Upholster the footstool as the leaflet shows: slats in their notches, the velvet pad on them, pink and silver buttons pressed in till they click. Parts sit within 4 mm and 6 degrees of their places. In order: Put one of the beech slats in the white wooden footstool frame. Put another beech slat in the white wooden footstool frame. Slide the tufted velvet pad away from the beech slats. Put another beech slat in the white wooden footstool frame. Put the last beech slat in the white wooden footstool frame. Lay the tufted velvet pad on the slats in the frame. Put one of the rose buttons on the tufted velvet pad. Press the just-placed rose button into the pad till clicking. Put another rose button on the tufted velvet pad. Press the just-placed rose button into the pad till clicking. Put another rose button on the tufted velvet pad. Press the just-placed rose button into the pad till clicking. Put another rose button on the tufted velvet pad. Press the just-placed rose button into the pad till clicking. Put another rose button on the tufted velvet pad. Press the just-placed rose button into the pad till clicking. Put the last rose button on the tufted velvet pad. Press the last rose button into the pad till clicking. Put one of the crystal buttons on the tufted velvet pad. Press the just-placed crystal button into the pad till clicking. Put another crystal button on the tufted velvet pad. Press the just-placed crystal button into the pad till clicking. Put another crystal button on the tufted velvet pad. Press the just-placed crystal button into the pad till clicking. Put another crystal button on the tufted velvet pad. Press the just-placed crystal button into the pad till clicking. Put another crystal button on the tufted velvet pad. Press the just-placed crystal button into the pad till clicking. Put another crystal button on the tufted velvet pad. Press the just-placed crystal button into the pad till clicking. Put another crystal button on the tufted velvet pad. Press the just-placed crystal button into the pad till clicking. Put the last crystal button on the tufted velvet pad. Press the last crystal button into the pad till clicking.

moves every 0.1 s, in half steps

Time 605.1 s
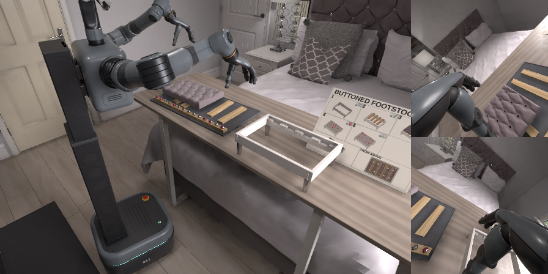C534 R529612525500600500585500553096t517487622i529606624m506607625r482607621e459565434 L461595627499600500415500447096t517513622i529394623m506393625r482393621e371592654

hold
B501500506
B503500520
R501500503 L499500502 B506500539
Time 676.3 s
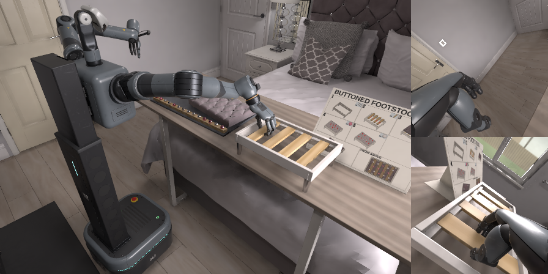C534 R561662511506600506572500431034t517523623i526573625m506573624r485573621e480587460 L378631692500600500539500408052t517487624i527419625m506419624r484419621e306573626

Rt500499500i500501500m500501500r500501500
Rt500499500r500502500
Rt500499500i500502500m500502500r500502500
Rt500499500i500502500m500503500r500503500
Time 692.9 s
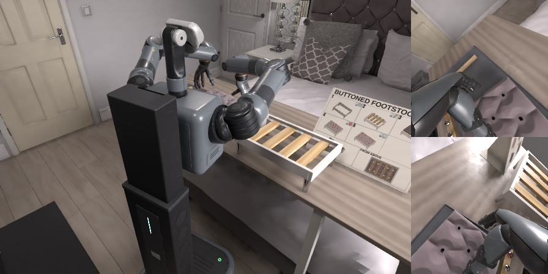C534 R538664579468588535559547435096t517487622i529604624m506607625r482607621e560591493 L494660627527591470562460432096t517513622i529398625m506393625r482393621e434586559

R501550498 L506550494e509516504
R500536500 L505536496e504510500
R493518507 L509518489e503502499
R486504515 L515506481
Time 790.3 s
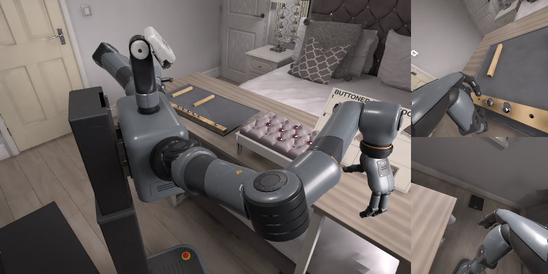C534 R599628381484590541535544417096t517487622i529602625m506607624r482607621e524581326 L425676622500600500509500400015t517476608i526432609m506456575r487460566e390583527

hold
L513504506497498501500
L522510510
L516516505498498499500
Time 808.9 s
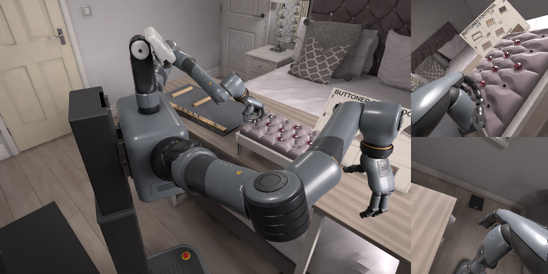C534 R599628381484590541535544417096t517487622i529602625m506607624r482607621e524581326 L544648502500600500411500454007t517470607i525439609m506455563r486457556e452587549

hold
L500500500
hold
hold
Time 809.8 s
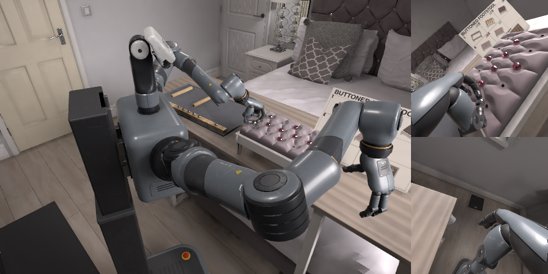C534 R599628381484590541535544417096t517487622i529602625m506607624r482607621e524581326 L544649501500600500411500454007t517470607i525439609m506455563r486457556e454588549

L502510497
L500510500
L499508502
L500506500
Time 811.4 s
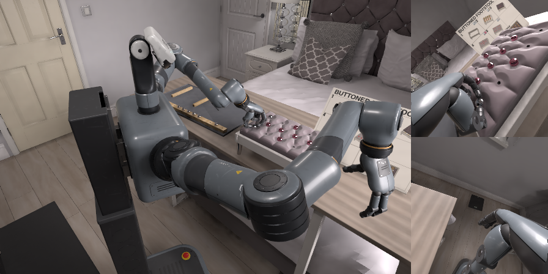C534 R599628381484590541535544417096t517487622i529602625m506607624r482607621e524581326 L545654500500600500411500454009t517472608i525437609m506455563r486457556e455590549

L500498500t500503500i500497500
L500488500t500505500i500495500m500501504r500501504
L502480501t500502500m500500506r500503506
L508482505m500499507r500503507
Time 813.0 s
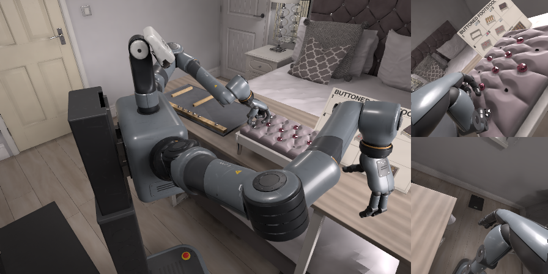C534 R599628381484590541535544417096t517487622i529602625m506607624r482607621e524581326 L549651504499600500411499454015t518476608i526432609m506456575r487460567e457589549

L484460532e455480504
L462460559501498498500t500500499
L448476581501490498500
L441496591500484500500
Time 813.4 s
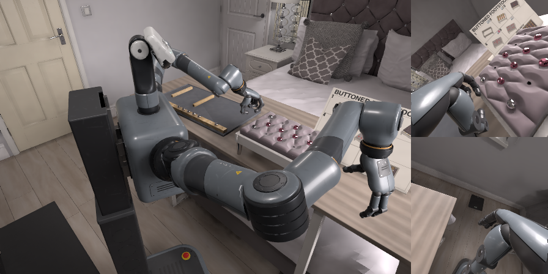C534 R598628381484590541535544417096t517487622i529602625m506607624r482607621e524581326 L541645518500600501414501449015t518476608i526432609m506456575r487460567e442586550

L444510595499478502500
L445514593500474500500
L443514592500472500500
L440516590502470501500
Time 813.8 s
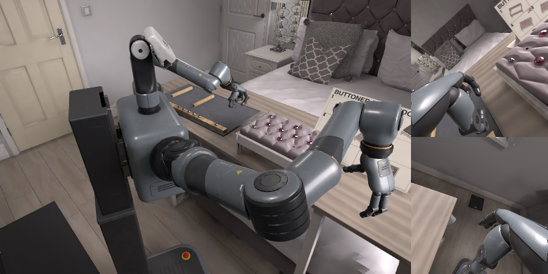C534 R599628381484590541535544417096t517487622i529602625m506607624r482607621e524581326 L528648538500600500426500433015t518476608i526432609m506456575r487460567e424586548

L435518589502468501500
L432518587500468500500
L431518581500466500500
L426520578502466501500
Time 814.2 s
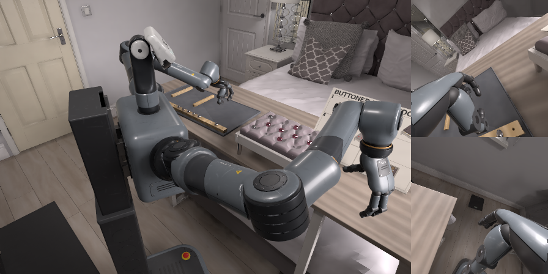C534 R599628381484590541535544417096t517487622i529602625m506607624r482607621e524581326 L513652557500600500445500417015t518476608i526432609m506456575r487460567e411585543

L421520575502466501500e448500474
L417520570500464500500
L413522565500464500500
L410522561499466502500
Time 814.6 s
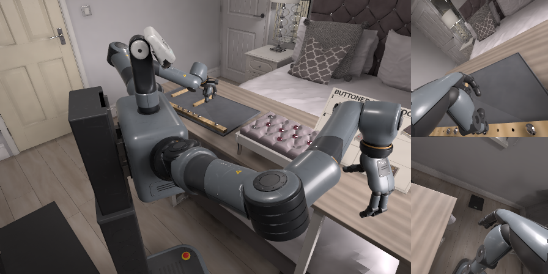C534 R599628381484590541535544417096t517487622i529602625m506607624r482607621e524581326 L495656572500600500469500405015t518476608i526432609m506456575r487460567e400585537

L410522558500468500500
L409522556502470501500
L408522555502472501500
L408522555500472500500
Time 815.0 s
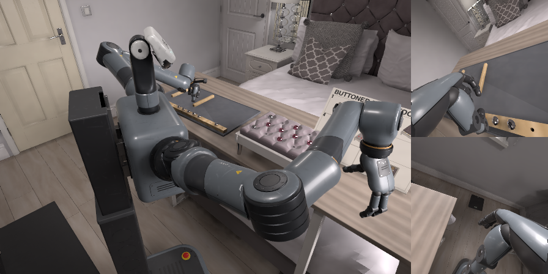C534 R599628381484590541535544417096t517487622i529602625m506607624r482607621e524581326 L475661585500600500492500400015t518476608i526432609m506456575r487460567e393582529

L406522556500474500500e476500475
L408526555499478502500
L412530551500486500500
L420536546502494501500
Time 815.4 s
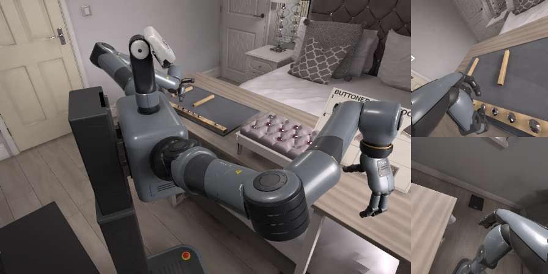C534 R599628381484590541535544417096t517487622i529602625m506607624r482607621e524581326 L455668597501600500506500400015t518476608i526432609m506456575r487460567e388582524

L444542531
L471546515
L491532506
L499512502
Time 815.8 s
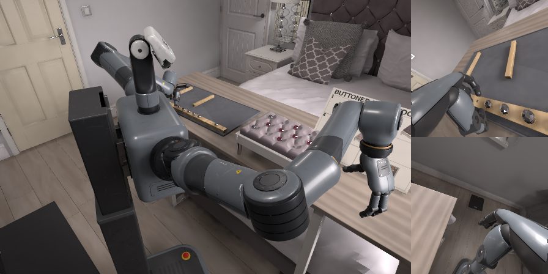C534 R599628381484590541535544417096t517487622i529602625m506607624r482607621e524581326 L449675601500600500506500400015t518476608i526432609m506456575r487460567e389582525

L501502498500500500500
hold
hold
hold
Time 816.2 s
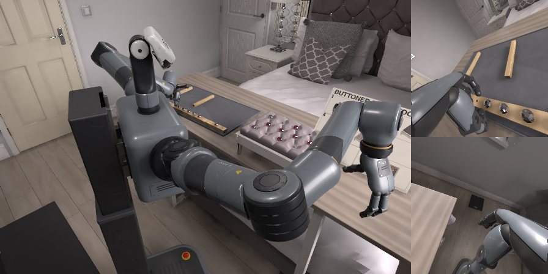C534 R599628381484590541535544417096t517487622i529602625m506607624r482607621e524581326 L449675600500600500506500400015t518476608i526432609m506456575r487460567e390582526

L504514505497502501500
L509528508
L506530506
L502526501
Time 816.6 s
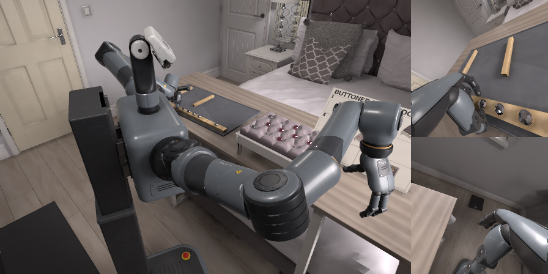C534 R599628381484590541535544417096t517487622i529602625m506607624r482607621e524581326 L451681601500600499505499400015t518476608i526432609m506456575r487460567e392583529

L500522500
L500516500
hold
hold
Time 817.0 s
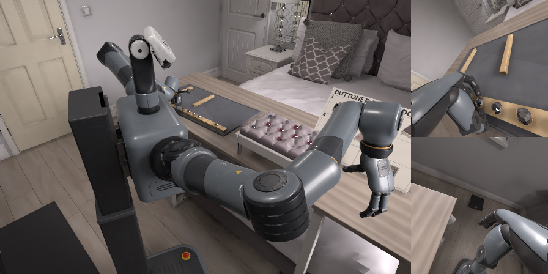C534 R599628381484590541535544417096t517487622i529602625m506607624r482607621e524581326 L451683602500600499505499400015t518476607i526432609m506456575r487460567e394583530

L501506498500500500500
L499506497502500501500
Lt499499500
hold
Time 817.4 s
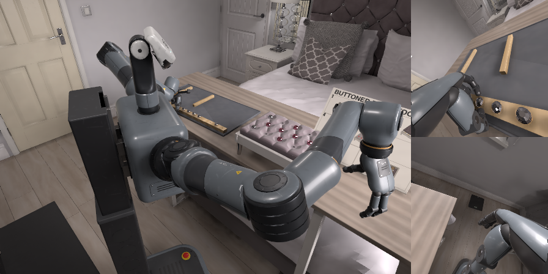C534 R599628381484590541535544417096t517487622i529602625m506607624r482607621e524581326 L451683601500600501505501400015t517475607i526432609m506456575r487460567e394583530

L500506500t499500501
hold
Lt500498501i500502501
Lt500496500i499505500
hold
Li499505500
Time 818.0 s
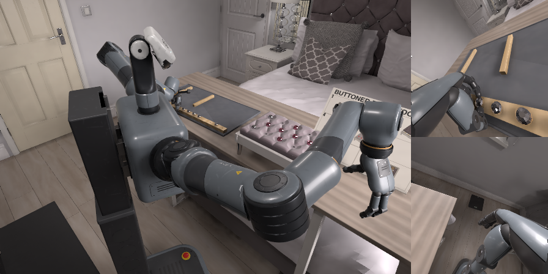C534 R599628381484590541535544417096t517487622i529602625m506607624r482607621e524581326 L451683602500600501505501400010t517472607i526436609m506456575r487460567e394583531

Lt500498501i500500501
L499506497
Lt500502500i500501500
Lt501500500i500504499m500500499r500500499
Lt501497498i500507497m500500497r500500497
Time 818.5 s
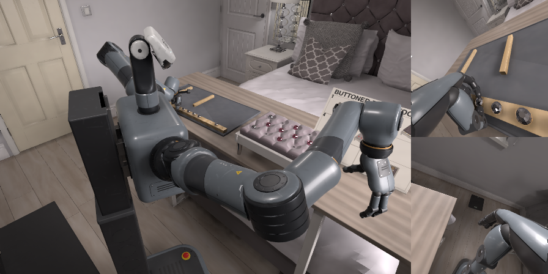C534 R599628381484590541535544417096t517487622i529602625m506607624r482607621e524581326 L451683602500600501505501400009t517471607i526435609m506456575r487460567e394583531

Lt501494498i499508497
L498502499i500505498m500500497r500500497
L500488500t501494499i500506498m500500497r500500497
L503472499m500500497r500500497e484500485
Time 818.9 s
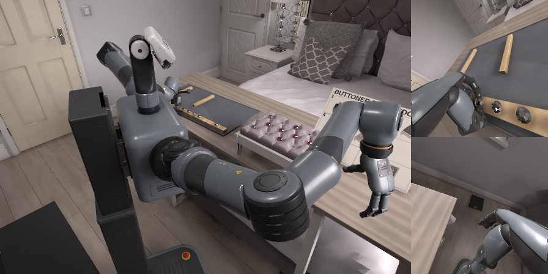C534 R599628381484590541535544417096t517487622i529602625m506607624r482607621e524581326 L451683601499600500505500400007t517470606i525438608m506456571r487460563e393583530

L513450492i500507498m500500497r500500497
L529438481501500498500
L556444465501502498500t501493498i499507497m500500497r500499497
L578456453500504500500
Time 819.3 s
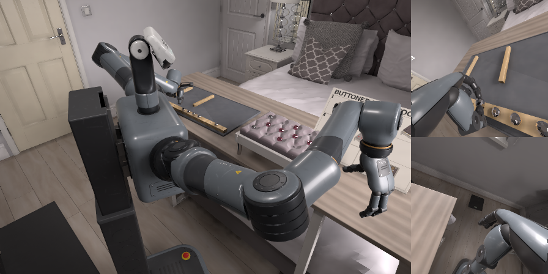C534 R598628381484590541535544417096t517487622i529602625m506607624r482607621e524581326 L457671597500600501505501400006t517470607i525439609m506456567r487459559e390582526

L586468448499510502500i499507497m500500497r500499498
L587474447499518502500
L588474445500522500500
L587474442498522499500m500499499r500499499
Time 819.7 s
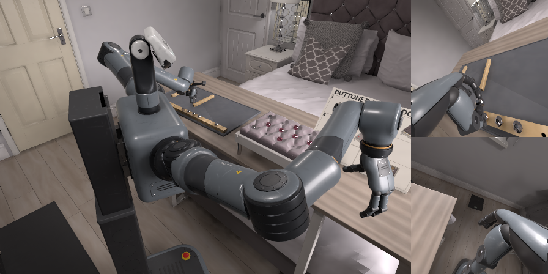C534 R599628381484590541535544417096t517487622i529602625m506607624r482607621e524581326 L476664585500600501493501400006t517470607i525439609m506456564r487458557e394583531

L587476442498524499500
L588478445500528500500
L589478443500528500500
L586476444498528499500
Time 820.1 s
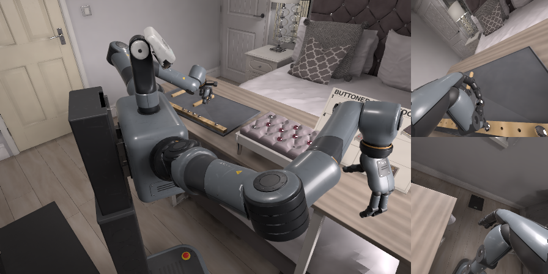C534 R599628381484590541535544417096t517487622i529602625m506607624r482607621e524581326 L495659572500600501473500404007t517470607i525439609m506455564r486458557e402584537

L586476441498530499500
L584476440500532500500
L585476438500532500500
L584478440500530500500
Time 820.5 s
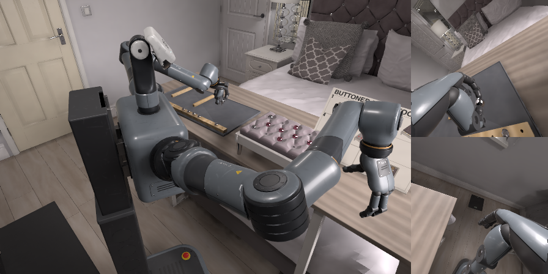C534 R599628381484590541535544417096t517487622i529602625m506607624r482607621e524581326 L514654559499600500451500413007t517470607i525439609m506455564r486458556e413586544

L584478440498530499500
L584476440499530497500e564500520
L583476437501530498500
L582476439500528500500
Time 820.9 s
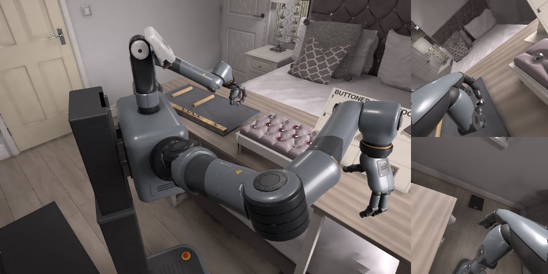C534 R599628381484590541535544417096t517487622i529602625m506607624r482607621e524581326 L530649547500600500434500425007t517470607i525439609m506455564r486458556e428586549

L582478439498528499500
L585478438499528497500
L584480440500526500500
L584480440500524500500e584494492
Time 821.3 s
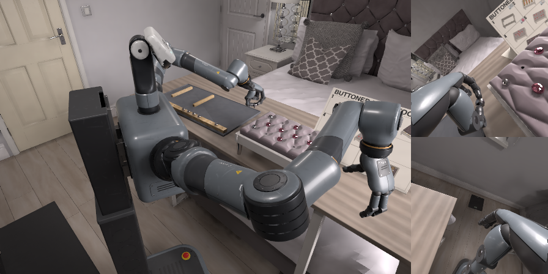C534 R599628381484590541535544417096t517487622i529602625m506607624r482607621e524581326 L551644531499600500418499442007t517470607i525439609m506455564r486458556e446587550

L583484437501520498500
L583488437501518498500
L581498441499512497500
L575510446499504497500
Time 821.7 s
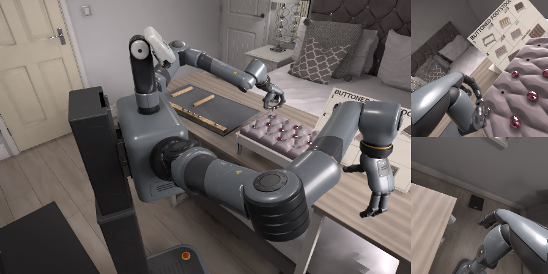C534 R599628381484590541535544417096t517487622i529602625m506607624r482607621e524581326 L570642518499600500411500454007t517470607i525439609m506455564r486458556e465587546

L551528462e560510477
L525538480
L508526495
L499512502
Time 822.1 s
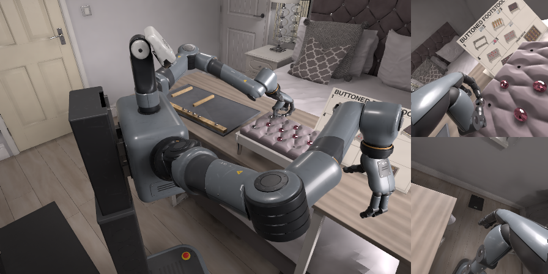C534 R599629381484590541535544417096t517487622i529602625m506607624r482607621e524581326 L577648512500600500411500454007t517470607i525439609m506455564r486458556e474589542

hold
hold
hold
L500500500
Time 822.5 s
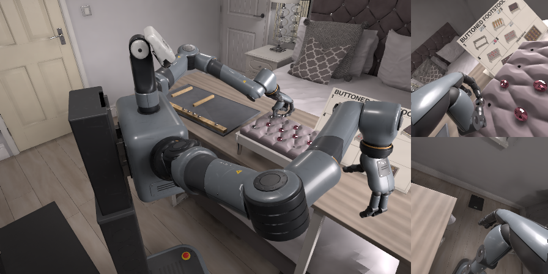C534 R599628381484590541535544417096t517487622i529602625m506607624r482607621e524581326 L577648512500600500411500454007t517470607i525439609m506455564r486458556e474590542

L502502497
L503506495
L504508493
L503508492
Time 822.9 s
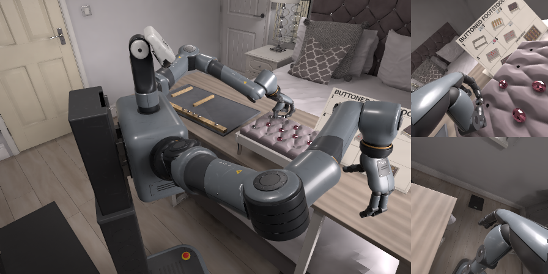C534 R599628381484590541535544417096t517487622i529602625m506607624r482607621e524581326 L578650511500600500411500454007t517470607i525439609m506455564r486458556e475590542

L502508494
L501510498
L499508502
L499506502
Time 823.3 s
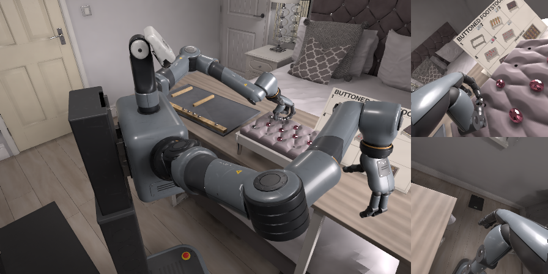C534 R599628381484590541535544417096t517487622i529602625m506607624r482607621e524581326 L578652510500600500411500454007t517470607i525439609m506455564r486458556e476591542

L500506500
L501506498
L500508500
L498508499
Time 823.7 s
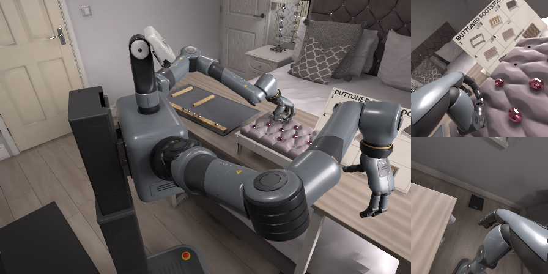C534 R599628381484590541535544417096t517487622i529602625m506607624r482607621e524581326 L578653510500600500411500454007t517470607i525439609m506455564r486458556e476592542

hold
hold
L500500500
L500502500t501497499i500504498
Lt500501500i500500501
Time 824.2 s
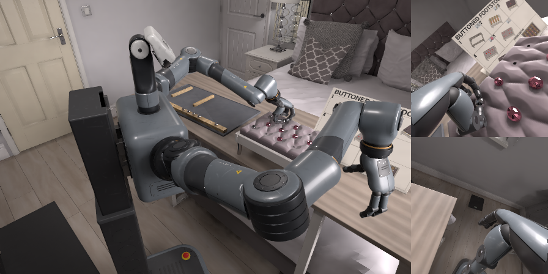C534 R599628381484590541535544417096t517487622i529602625m506607624r482607621e524581326 L578654510500600500411500454007t517470607i525439609m506455564r486458556e476592542

L500504500i500499500
Lt500501500i500498500
Lt500502500i500498499
L500498500t500504500i500497500
